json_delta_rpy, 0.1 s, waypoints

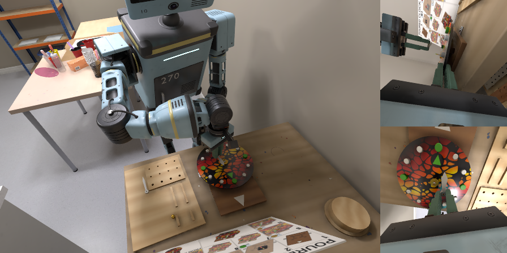R 508 -77 101, 0 0 -100, 15 -99 0, 12. L 413 -47 34, 100 -8 0, 0 -1 -100, 6. Base. Camera 873 -361 685, -65 33 -69, 51 85 -8

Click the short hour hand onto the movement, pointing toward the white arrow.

{"right": {"position": {"x": 13.3, "y": 24.4, "z": -7.0}, "rotation": {"roll": 0.2, "pitch": -0.4, "yaw": -0.8}, "grip": 0.00}, "left": {"position": {"x": 0.0, "y": 0.1, "z": -0.9}, "rotation": {"roll": -0.3, "pitch": 0.3, "yaw": 0.0}, "grip": 0.00}, "base": {"forward": -0.1, "left": 0.0, "turn_left": 0.0}}
